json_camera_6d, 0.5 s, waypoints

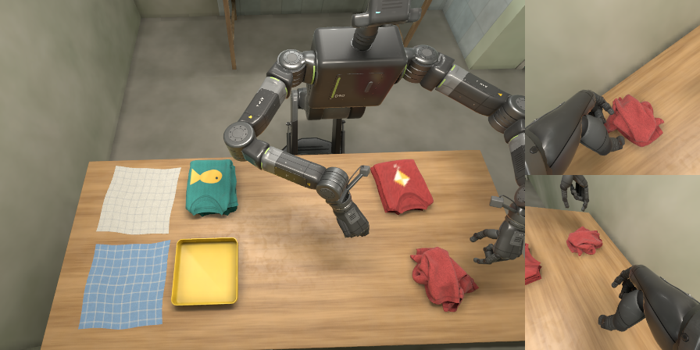R 289 156 900, 16 32 93, 57 75 -35, 40, tips 15 8 125, 15 83 125, 6 44 74, -10 41 66, -21 39 60. L 660 230 871, -18 39 90, 13 -90 42, 30, tips 14 -16 124, 15 -78 126, 6 -44 74, -10 -40 66, -22 -39 60. Base. Camera 1074, -1 -42 -91
{"right": {"position": [0.289, 0.156, 0.900], "rotation": [0.809, -0.584, 0.066, 0.566, 0.746, -0.352], "gripper": 0.040, "thumb": [0.015, 0.008, 0.125], "index": [0.015, 0.083, 0.125], "middle": [0.006, 0.044, 0.074], "ring": [-0.010, 0.041, 0.066], "little": [-0.021, 0.039, 0.060]}, "left": {"position": [0.660, 0.230, 0.871], "rotation": [-0.976, -0.188, -0.113, 0.126, -0.900, 0.417], "gripper": 0.030, "thumb": [0.014, -0.016, 0.124], "index": [0.015, -0.078, 0.126], "middle": [0.006, -0.044, 0.074], "ring": [-0.010, -0.040, 0.066], "little": [-0.022, -0.039, 0.060]}, "base": [0.000, 0.000, 0.000]}

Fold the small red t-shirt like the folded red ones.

{"right": {"position": [0.292, 0.157, 0.897], "rotation": [0.785, -0.614, 0.087, 0.602, 0.722, -0.341], "gripper": 0.033, "thumb": [0.015, 0.014, 0.125], "index": [0.015, 0.080, 0.125], "middle": [0.006, 0.044, 0.074], "ring": [-0.010, 0.041, 0.066], "little": [-0.022, 0.039, 0.059]}, "left": {"position": [0.676, 0.239, 0.866], "rotation": [-0.976, -0.197, -0.089, 0.143, -0.897, 0.419], "gripper": 0.032, "thumb": [0.015, -0.014, 0.124], "index": [0.015, -0.079, 0.126], "middle": [0.006, -0.044, 0.074], "ring": [-0.010, -0.041, 0.066], "little": [-0.022, -0.039, 0.060]}, "base": [0.000, 0.000, 0.000]}
